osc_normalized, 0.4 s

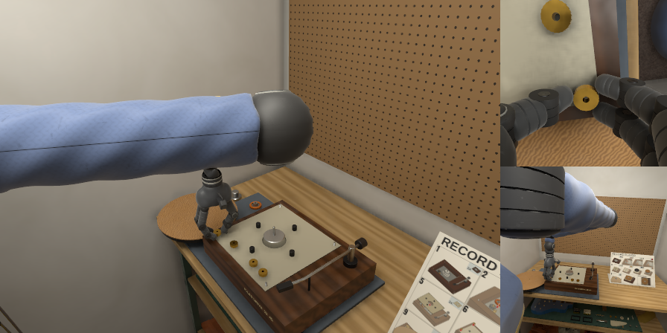R 705 -206 114, 0 0 -100, -89 46 1, 20, tips 0 -22 176, 15 20 178, -15 20 178. Base. Camera 121 -862 796, 67 58 -47, 63 -77 -5

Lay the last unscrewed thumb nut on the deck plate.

[0.000, 0.000, 0.000, 0.000, 0.000, 0.000, 1.00, 0.000, 0.052, -0.018, 0.000, -0.042, -0.016, 0.000, -0.038, -0.015, 0.000, 0.000, 0.000]
